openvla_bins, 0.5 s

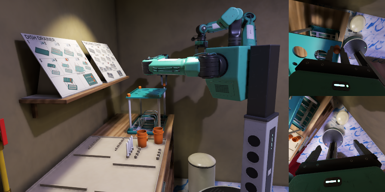R 445 -306 1602, 4 98 19, 75 -15 64, 110. L 167 -104 1724, 4 98 19, 98 0 -20, 23. Base. Camera 546, -4 -98 -19

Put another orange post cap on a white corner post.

128 128 128 128 128 128 255 128 128 127 128 128 128 30 128 128 128
